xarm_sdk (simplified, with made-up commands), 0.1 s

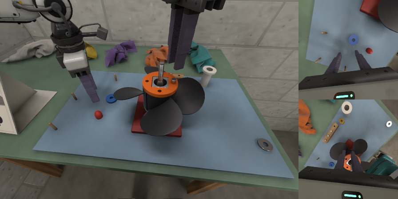R 431 -67 190, 0 0 -100, -91 -41 0, 23. L 464 202 42, 0 0 -100, -91 -41 0, 56. Base. Head 0 48. Camera 149 0 355, 67 0 -74, 0 -100 0
right.set_servo_cartesian([430.5, -67.4, 189.8, -179.9, 0.0, -65.8])
right.set_gripper_position(151)
left.set_servo_cartesian([464.0, 201.9, 42.3, 179.8, 0.2, -66.0])
left.set_gripper_position(373)
base.move(0.0, 0.0, 0.0)
head.move(0.0, 48.0)

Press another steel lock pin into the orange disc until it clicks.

right.set_servo_cartesian([482.7, -76.2, 159.6, -179.9, 0.0, -65.7])
left.set_servo_cartesian([463.8, 202.0, 41.8, 179.7, 0.2, -66.0])
base.move(-0.1, 0.0, 0.0)
head.move(-0.1, 47.9)
